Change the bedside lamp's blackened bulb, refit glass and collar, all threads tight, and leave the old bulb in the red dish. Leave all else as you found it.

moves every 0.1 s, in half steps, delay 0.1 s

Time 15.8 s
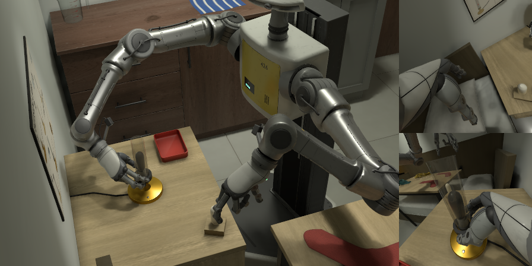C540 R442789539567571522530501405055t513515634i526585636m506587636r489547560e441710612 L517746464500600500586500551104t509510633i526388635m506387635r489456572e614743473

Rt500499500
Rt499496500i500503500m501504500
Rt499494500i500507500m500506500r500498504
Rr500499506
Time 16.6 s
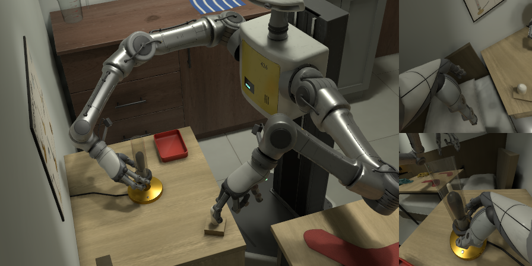C540 R442788539567571523531501405069t512508634i526593636m506594636r489544568e442712610 L517746464500600500586500551104t509510633i526388635m506387635r489456572e614743473

hold
R502498506497520500500r500500501e499474511
R500498510497546500500
R499496514500572500500
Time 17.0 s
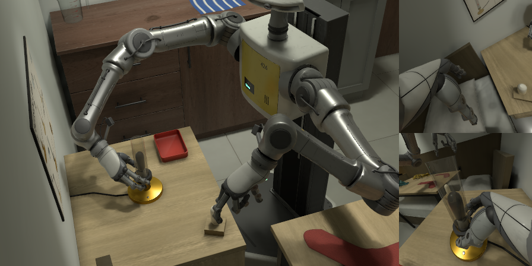C540 R442789539569571515521500402069t512508634i526593636m506594636r489543571e442709611 L517746464500600500586500551104t509510633i526388635m506387635r489456572e614743473

R500496516500592500500
R501496517500602500500
R506498516500600500500
R507502515500582500500
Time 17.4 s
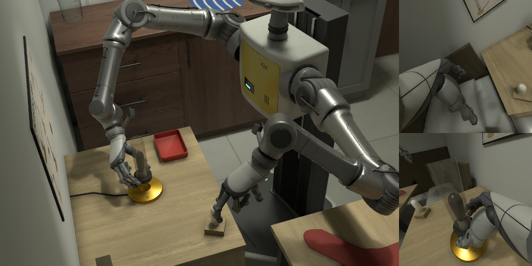C540 R442788539563570468455499411069t512508634i526593636m506594636r489543571e437692631 L517746464500600500586500551104t509510633i526388635m506387635r489456572e614743473

R509504514502562499500e441616632
R507502512502552499500e456640604
R505498509501556502500e476634562
R505498506500570503500e489604506
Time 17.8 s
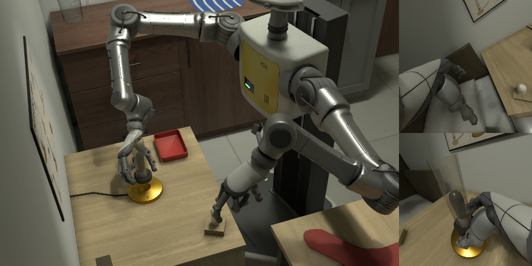C540 R443789540545571445422501437069t512508634i526593636m506594636r489543571e426711658 L517746464500600500586500551104t509510633i526388635m506387635r489456572e614743473

R507496502498582501500e499576454
R512494498497592503500
R514498499498598501500
R517500496500602500500e540524332
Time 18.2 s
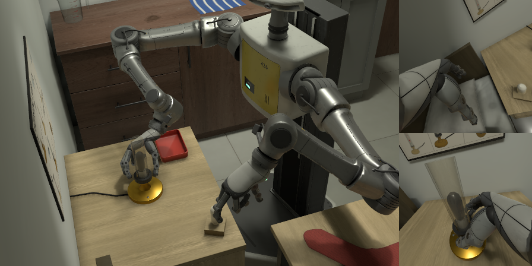C540 R443788541501571429400501500069t512508634i526593636m506594636r489543571e425730651 L517746464500600500586500551104t509510633i526388635m506387635r489456572e614743473

R518502493501602502500e562478314
R516500492503604503500e583452315
R515498490503604503500e595450336 Le496502498
R511498488503602503500e605452357
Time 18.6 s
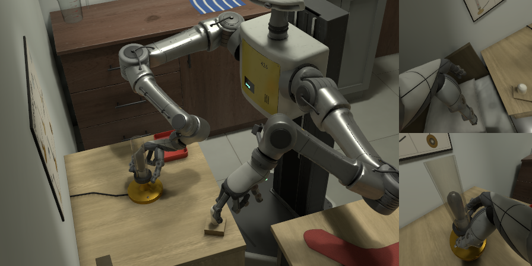C540 R444789541452571449428501569069t512508634i526593636m506594636r489543571e437728616 L517746464500600500586500551104t509510633i526388635m506387635r489456572e614743473

R505496488503602503500m500499500e611456374
R504494489500586503500t501503500i500496500m500495500e595470408
R502494490498564501500t501507500i500493500m500492500e574488436
R499496496500540500500t502510500i500490500m500495500e551496461
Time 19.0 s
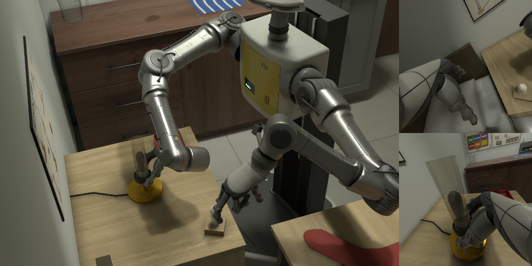C540 R444789540430571487482500598068t512509634i526593636m506592636r489543571e458720591 L517746464500600500586500551104t509510633i526388635m506387635r489456572e613742472

R500496500500522500500t501504500i500496500m500495500
R501496502497500500500t500499500m500499500e512486493
R499498506497480500500t500507499i499497499m500495499r500500499e506462498
R499498508500460500500t501517498i499491499m500491498r500500497e505436506
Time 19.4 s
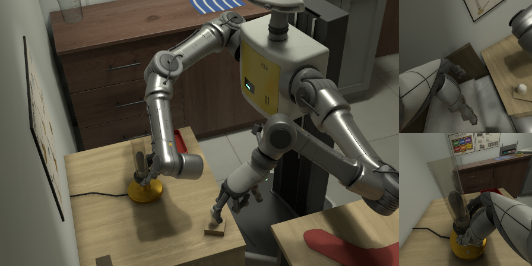C540 R444788539429571500500500600056t513514634i526586636m506587636r489543571e465718586 L517746464500600500586500551104t509510633i526388635m506387635r489456572e613742472

R498498510500444500500t502526495i499487498m500487496
R497496513500430500500t501524496i499489499m500488497r500500497
R495496512502420499500t501523496i499488498m500487497r500500497
R492496512502414499500t501520497i498489499m500488498r500500497e461442556
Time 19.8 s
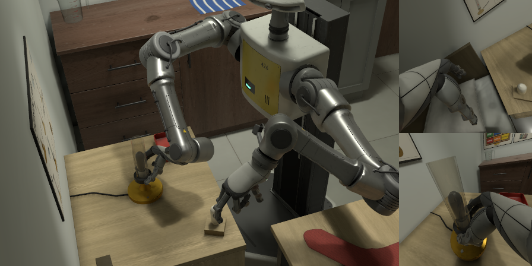C540 R444788540437570467454500589052t513516634i526584635m506585635r489544568e463704590 L517746464500600500586500551104t509510633i526388635m506387635r489456572e614743473

R490498510500414500500t501518497i499491499m500489498r500500497
R489498509499414498500t501516497i499493499m501491498r500501497
R489498506499414498500t500514498i499494499m501493498r500501497
R488498505500414500500t500513499i499495500m501493499r500501497
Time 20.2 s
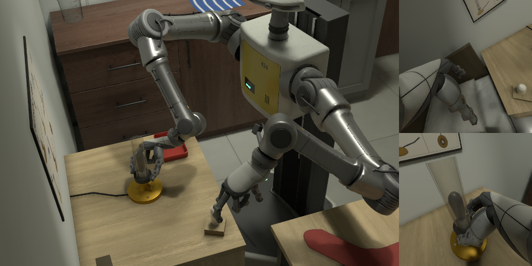C540 R443788540470570436409500542052t513515634i526583635m506584635r489544564e454691604 L517746464500600500586500551104t509510633i526388635m506387635r489456572e613743473

R490496503500414500500t500513499m500494499e454470592
R490496500500414500500t500514499r500501498e449486602
R490498498500412500500t500513499m500493499e433520626
R490500498500412497500t500512499r500502499e423560642
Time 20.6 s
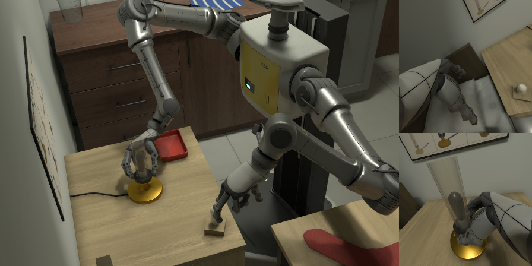C540 R443788540515571431402500478053t513515634i526584636m506585635r489545561e443685624 L517746464500600500586500551104t509510633i526388635m506387635r489456572e613743473

R490500498499414498500t500512499e439570618
R491498495497412500500t500512499i499494499
R494498492499412498500t500512499m500493499
R495498491499412498500t500512499i499495499
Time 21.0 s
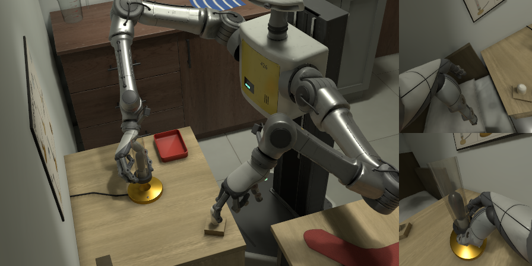C540 R442788540550571451430500429053t513515634i526584636m506585636r489547560e432695647 L517746464500600500586500551104t509510633i526388635m506387635r489456572e614743473

R497498490499412498500t500511498
R498498488500414497500t500511498
R501498489500416497500t500509499m500494499
R502498490500428500500t500504500i500498500m500497499
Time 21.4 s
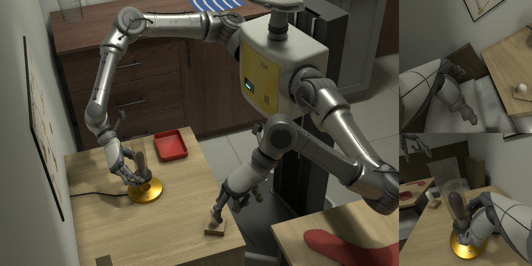C540 R442788540571571498496500400053t513516634i526584635m506585636r489547560e434701631 L517746464500600500586500551104t509510633i526388635m506387635r489456572e614743473

R504498492500444500500t500499500i500499500m500499500
R503498497502466499500i500501500m500501500
Rt500499500
R504498502500498500500t500498500i499500500
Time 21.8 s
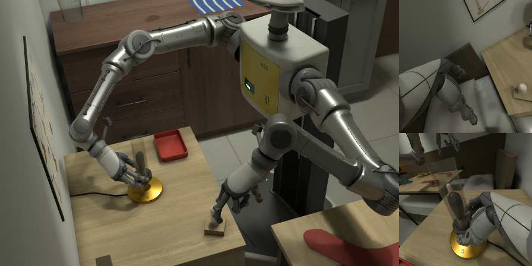C540 R441788539567571522531500405056t513515634i527586636m506587636r489547560e442711611 L517746464500600500586500551104t509510633i526388635m506387635r489456572e614743473

Rt499497500i500501500m500502500
Rt499494500i499506500m500506500r500499502
Ri499508500m500508499r500498506
R503498500i499506500m500505499r500497507
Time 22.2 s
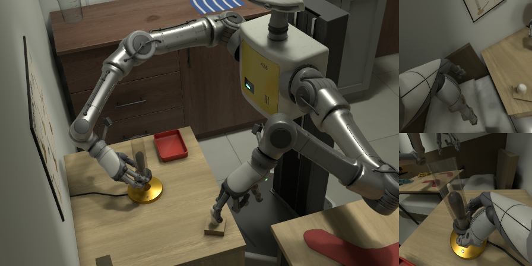C540 R442788539567571522531500405064t512511634i526590636m506591636r489546561e442711611 L517746464500600500586500551104t509510633i526388635m506387635r489456572e614743473

Ri500502500m500501500r500498507
R503498503500508500500i500499500m500499500r500499505e503494495
R502498506500528500500e497464515
R499496508498552501500r500500502
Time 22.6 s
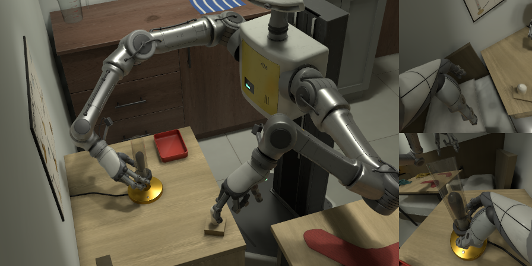C540 R442788539568571519527500404069t512508634i526594636m506594635r489544570e442710610 L517746464500600500586500551104t509510633i526388635m506387635r489456572e614743473

R499496514497578500500
R501496517499596498500
R504498517500602500500
R507498515500594500500
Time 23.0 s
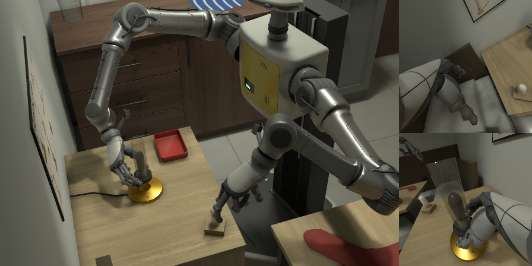C540 R442788539569570483476500403069t512508634i526593636m506594635r489544571e438694627 L517746464500600500586500551104t509510633i526388635m506387635r489456572e614743473

R509502514502574499500
R507502512503558500500e444628624
R506500511501554502500e460644596
R502498509498562501500e480626548
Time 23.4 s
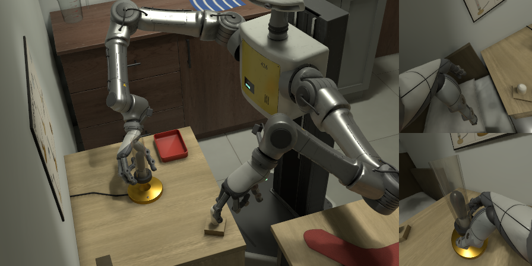C540 R443789540546571447423501436069t512508634i526593636m506594635r489544571e427706654 L517746464500600500586500551104t509510633i526388635m506387635r489456572e614743473

R505496503498574501500e493594488
R510496500498584501500
R513496497498592501500e512556389
R516502497498600501500e527550351
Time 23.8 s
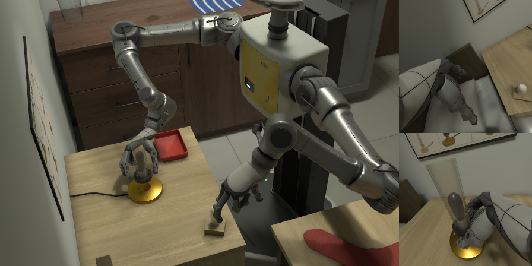C540 R443788541510571430401501487069t512508634i526593636m506594635r489544571e425727656 L517746464500600500586500551104t509510633i526388635m506387635r489456572e614742473

R516500494500602503500e547514324
R516500492501604502500e568468312
R515496490501604504500e588446318
R514496489503602503500e599450343
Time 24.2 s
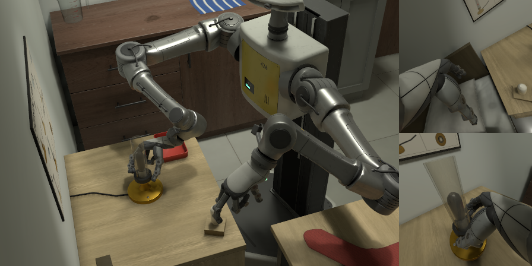C540 R443788541460571442419502559069t512508634i526593636m506594635r489544571e434730622 L517746464500600500586500551104t509510633i526388635m506387635r489456572e614743473

R510498490503602503500e605454367
R505496488501598502500t500502500i500499500m500498500e606464386
R503494487500582503500t501505500i500495500m500494500e594478412
R501494492498558501500t501509500i500492500m500491500e568488444
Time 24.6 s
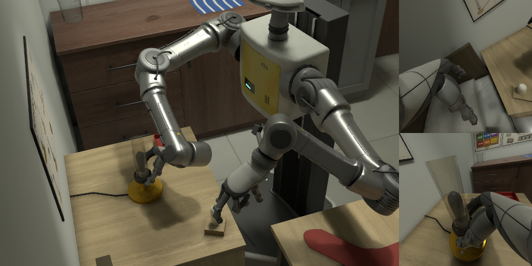C540 R444788540431571486479499598067t512509634i526593636m506593635r489544571e455720594 L517746464500600500586500551104t509510633i526388635m506387635r489456572e613743472

R500496497498534501500t501505500i500495500m500495500
R500496500498516501500t501504500i500495500m500495500e526498481
R500496503498494501500t500505500i500498500m500498500
R499496506498474501500t501515498i499494499m500493498r500500497e503458503
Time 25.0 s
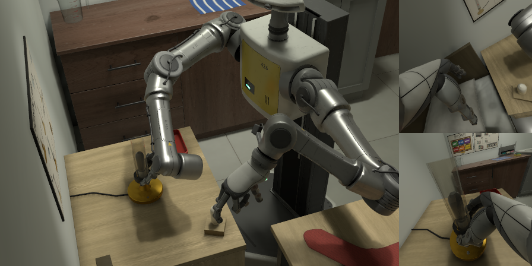C540 R444788540429571501501500600055t513514634i526585636m506586636r489544571e465719586 L517746464500600500586500551104t509510633i526388635m506387635r489456572e613743472

R498498507500456500500t502524496i499490498m500489497e505430509
R498498510500440500500t501524495i499489498m500488497r500500497
R496496514500426500500t501524495i499488498m500486497r500500497
R493496514499418498500t501521497i499489499m500487498r500500497e461440553
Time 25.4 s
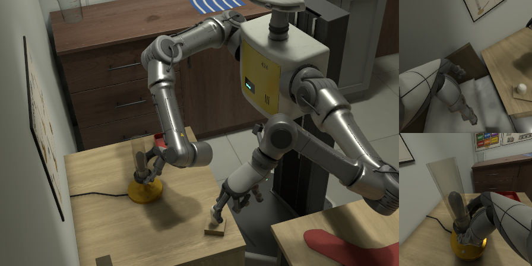C540 R444788540433570475464500593051t513517634i526584635m506585635r489544568e464706588 L517746464500600500586500551104t509510633i526388635m506387635r489456572e614742473

R492496512499414498500t501520497i499491499m500488498r500500497e457444561
R489496509500414500500t501518497i499493499m501490498r500501497
R488498507500414500500t501516498i499495500m501492499r500501497
R488498505500414500500t500513499i499496500m501494499r500501497
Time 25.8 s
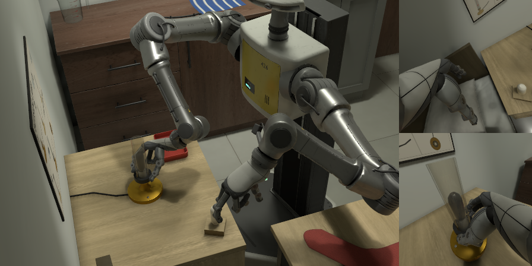C540 R443788540462570440415500553052t513515634i526582635m506584635r489544564e456692601 L517746464500600500586500551104t509510633i526388635m506387635r489456572e613743472

R488496505500414500500t500512499i500497500r500501497
R488496502499414498500t500511499m500495499
R489498499500412497500t500510499r500501499
R490498498502412499500t500510499r500501499e431530630
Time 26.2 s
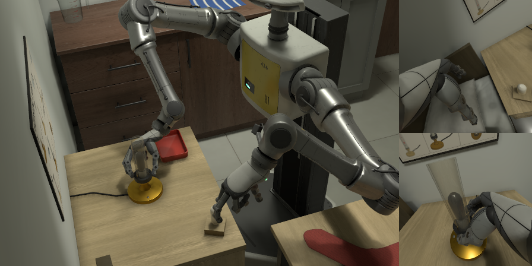C540 R443788541508571430401500490053t513515634i526583635m506585635r489545561e445685620 L517746464500600500586500551104t509510633i526388635m506387635r489456572e613743473

R492498496500414500500t500511499m500494499e424568638
R489498496497412500500t500512499m500492499e446568601
R492498494496412498500t500514498i499495499
R494498492499412498500t500514498
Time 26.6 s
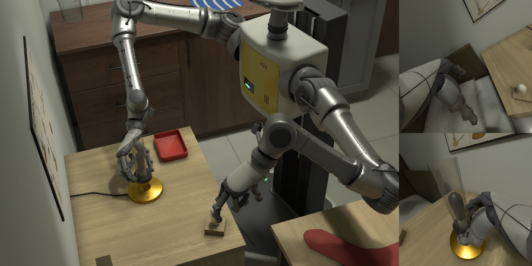C540 R442788540549571449428500431053t513515634i526583635m506585635r489546560e432693646 L516746465500600500586500551104t509510633i526388635m506387635r489456572e614743473

R495498491499412498500t500514498
R497498490500412497500t500512499
R498498488500414497500t500512499
R501498489500418500500t500508499i499496500m500495499
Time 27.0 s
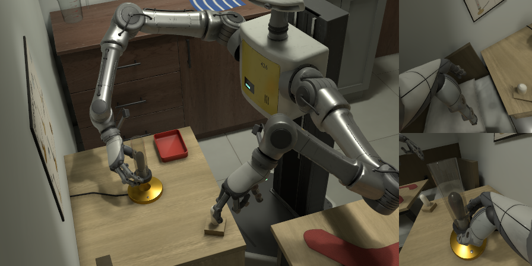C540 R442788540569571484478500403052t513516634i526584635m506585636r489546560e433699636 L517746464500600500586500551104t509510633i526388635m506387635r489456572e614743473

R504498492500432500500t500502500i500499500m500498500
R505498493502450499500t500499500i500500499m500500499
R504498499502474499500i500501500m500501500
Rt500499500
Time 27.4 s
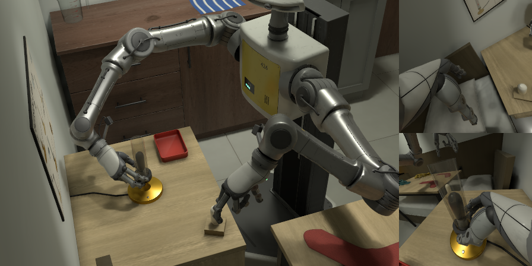C540 R442788539567571521530500405055t513515634i526585635m506587635r489546560e441710613 L517746464500600500586500551104t509510633i526388635m506387635r489456572e614743473

Rt500499500i500501500m500501500
R503498500t499497500i500503500m500503500
Rt499495500i499506500m500505500r500499504
Rt500499500i499502500m500501500r500497506
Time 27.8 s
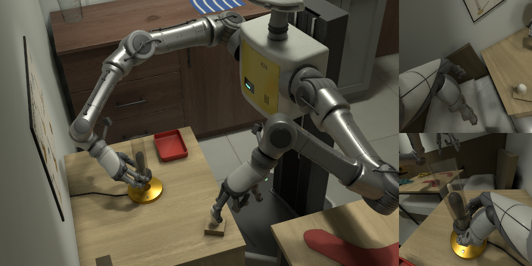C540 R442788539567571522531500405059t512513634i526588635m506589636r489546560e442711611 L517746464500600500586500551104t509510633i526388635m506387635r489456572e614743473

R503492503t500498500i499503500m500502500r500498508e505502491
R503484503i500501500m501500500r500499506e508494491
R503468503500502500500t500498500i500502501m501501500r500500505e512478490
R501450504500506500500t500501500i500499500m500499500r500500504e510462497
